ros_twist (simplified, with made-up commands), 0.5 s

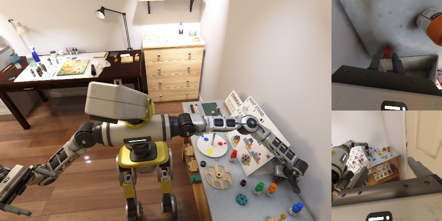R 317 -305 414, 31 93 -19, 95 -32 -3, 110. L 190 736 39, -26 11 -96, -40 -92 0, 31. Base. Camera 632 76 983, -76 7 -65, 11 99 -2

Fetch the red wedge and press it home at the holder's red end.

right_twist: {linear: {x: 0.000, y: 0.000, z: 0.000}, angular: {x: 0.00, y: 0.00, z: 0.00}}
right_gripper: {position: 0.110}
left_twist: {linear: {x: -0.004, y: 0.003, z: -0.017}, angular: {x: 0.00, y: 0.00, z: 0.00}}
left_gripper: {position: 0.000}
cmd_vel: {linear: {x: 0.000, y: 0.000}, angular: {z: 0.000}}
